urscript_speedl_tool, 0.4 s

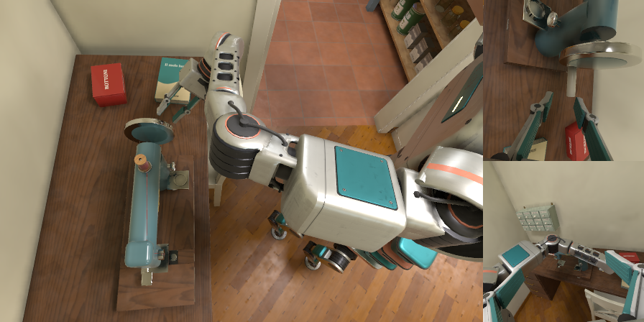R 310 243 477, -79 35 -50, -53 2 85, 144. L -145 732 456, -62 73 -29, -78 -62 9, 43. Camera 918, 9 92 38, 99 -10 0

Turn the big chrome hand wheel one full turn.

speedl(in_tool([0.000, 0.000, 0.000, 0.00, 0.00, 0.00]), a=5) # right
rq_move(0) # right
speedl(in_tool([0.002, 0.029, 0.025, 0.05, 0.31, -0.25]), a=5) # left
rq_move(179) # left
